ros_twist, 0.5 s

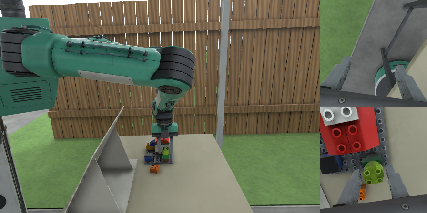R 524 -212 63, 1 0 -100, 86 -51 1, 40. L 743 224 212, -1 0 -100, -28 -96 0, 73. Base. Camera 95 -943 521, 47 83 -29, 87 -50 -4

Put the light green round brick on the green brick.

right_twist: {linear: {x: -0.024, y: -0.013, z: 0.101}, angular: {x: 0.00, y: 0.00, z: 0.00}}
right_gripper: {position: 0.040}
left_twist: {linear: {x: 0.000, y: 0.000, z: 0.000}, angular: {x: 0.00, y: 0.00, z: 0.00}}
left_gripper: {position: 0.073}
cmd_vel: {linear: {x: 0.000, y: 0.000}, angular: {z: 0.000}}
